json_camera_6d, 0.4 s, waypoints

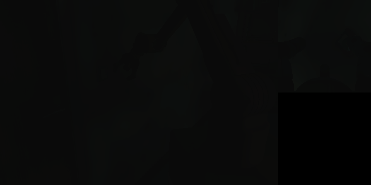R -85 -116 1218, -50 62 60, -64 -73 22, 71, tips 0 -47 120, 40 23 120, -39 23 120. Camera 1453, -1 -94 -33
{"arm": {"position": [-0.085, -0.116, 1.218], "rotation": [-0.577, 0.277, -0.768, -0.644, -0.733, 0.220], "gripper": 0.071, "thumb": [0.000, -0.047, 0.120], "index": [0.040, 0.023, 0.120], "middle": [-0.039, 0.023, 0.120]}}

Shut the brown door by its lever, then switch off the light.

{"arm": {"position": [-0.082, -0.115, 1.217], "rotation": [-0.577, 0.275, -0.769, -0.649, -0.727, 0.227], "gripper": 0.108, "thumb": [0.000, -0.066, 0.120], "index": [0.057, 0.033, 0.120], "middle": [-0.057, 0.033, 0.120]}}
